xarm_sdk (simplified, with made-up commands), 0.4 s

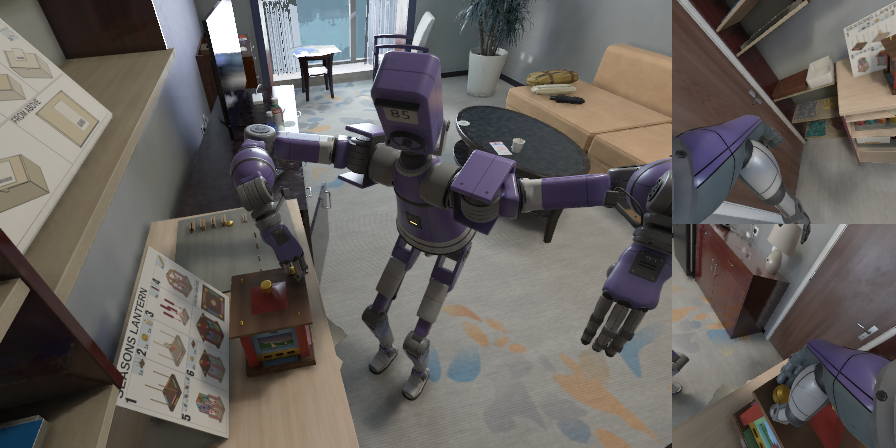R 461 -110 209, -1 -3 -100, 16 99 -4, 29, tips 15 24 125, 23 69 125, 6 69 125, -10 41 63. L 301 500 367, 0 0 -100, -100 0 0, 96, tips 15 12 123, 21 -106 124, 4 -106 125, -13 -107 122. Base. Camera 860 422 893, -57 -53 -63, -66 75 -4
right.set_servo_cartesian([461.4, -110.0, 209.2, -177.9, -0.4, 170.5])
right.set_gripper_position(261)
right.move_thumb(14.9, 24.2, 124.6)
right.move_index(23.3, 68.8, 124.9)
right.move_middle(6.0, 68.6, 125.0)
right.move_ring(-9.8, 40.5, 63.0)
left.set_servo_cartesian([300.8, 500.4, 367.4, -179.8, 0.1, -90.1])
left.set_gripper_position(850)
left.move_thumb(15.0, 12.0, 123.1)
left.move_index(21.1, -105.7, 124.2)
left.move_middle(4.0, -106.2, 125.3)
left.move_ring(-12.5, -106.9, 121.5)
base.move(0.0, 0.0, 0.0)

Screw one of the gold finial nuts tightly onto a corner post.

right.set_servo_cartesian([461.2, -110.3, 209.1, -177.8, -0.3, 170.4])
right.set_gripper_position(231)
right.move_thumb(14.9, 28.7, 124.1)
right.move_index(23.3, 67.7, 125.4)
right.move_middle(6.1, 66.9, 125.5)
right.move_ring(-9.8, 40.6, 65.2)
left.set_servo_cartesian([300.5, 500.1, 367.6, -179.8, 0.1, -90.1])
base.move(0.1, -0.1, 0.0)
